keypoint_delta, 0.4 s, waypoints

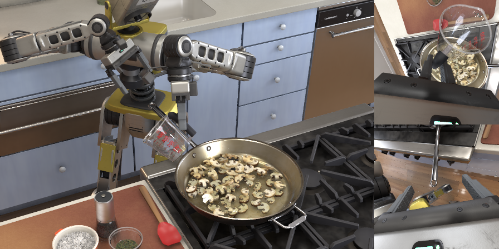R -160 928 1608, 53 83 -17, -60 23 -76, 110. L -11 873 1272, 6 92 -39, -2 39 92, 18. Camera 1176, 0 57 82, 100 0 0

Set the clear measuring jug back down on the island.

R500500500501500500500501500 L405525489443491491458510526
